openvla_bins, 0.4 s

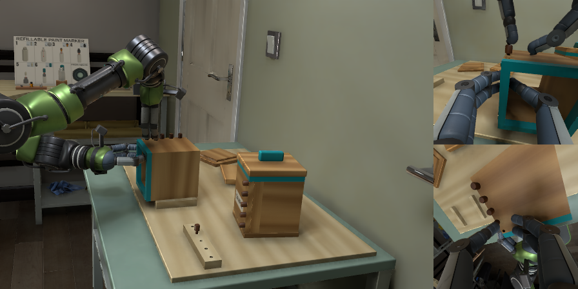R -166 -34 1196, -6 87 49, -3 49 -87, 19, tips 0 -19 145, 12 17 147, -12 18 147. L -191 27 1229, 90 -7 44, 44 29 -85, 5, tips 0 11 143, 12 -11 145, -12 -11 145. Base. Camera 1296, 6 -96 -28

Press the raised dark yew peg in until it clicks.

128 132 129 128 128 128 41 128 128 128 128 128 128 128 128 128 128 128 128 128 128 128 0 128 128 128 128 128 128 128 128 128 128 128 128
